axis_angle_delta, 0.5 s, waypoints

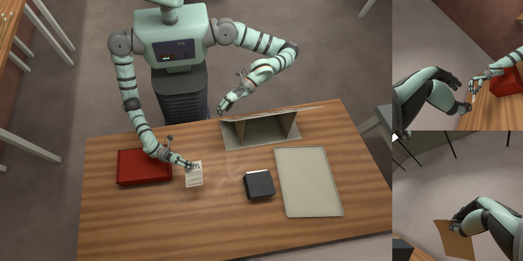R 599 15 198, 41 84 -34, 48 12 87, 0, tips 13 35 104, 18 43 105, 4 45 105. L 436 172 342, 29 -41 -87, -50 71 -50, 39, tips 13 -13 105, 17 -65 106, 3 -65 105. Base. Camera 849 44 1053, -43 1 -90, 11 99 -4

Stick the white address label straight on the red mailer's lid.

right position: 0.1 0.0 0.0; rotation: -0.87 0.48 -0.03 0.1; thumb: 0.1 0.6 -0.2; index: 0.0 -0.5 -0.2; middle: 0.0 -0.2 -0.1
left position: 0.1 -0.1 0.0; rotation: -0.78 0.59 0.19 0.1; gripper: 3.9; thumb: 0.0 0.0 0.0; index: 0.0 0.0 0.0; middle: 0.0 0.1 0.0
base: -0.5 -11.6 0.0
